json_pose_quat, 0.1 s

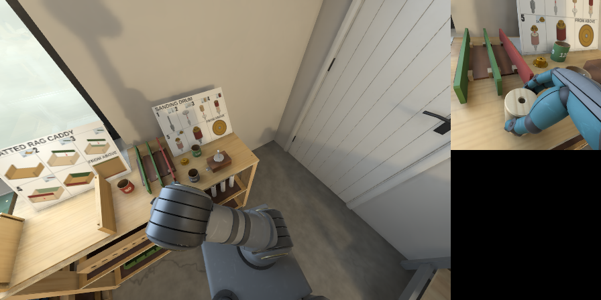R 388 290 45, 30 53 -79, 87 -50 0, 45, tips 13 9 105, 20 66 105, 5 66 105. Base. Camera 12 135 726, 61 -20 -77, -32 -95 0
{"arm": {"position": [0.388, 0.290, 0.045], "rotation": [0.161, -0.821, -0.473, -0.277], "gripper": 0.045, "thumb": [0.013, 0.009, 0.105], "index": [0.020, 0.066, 0.105], "middle": [0.005, 0.066, 0.105]}, "base": [0.000, 0.000, 0.000]}

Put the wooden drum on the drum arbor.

{"arm": {"gripper": 0.029, "thumb": [0.013, 0.014, 0.104], "index": [0.020, 0.063, 0.105], "middle": [0.005, 0.063, 0.105]}}
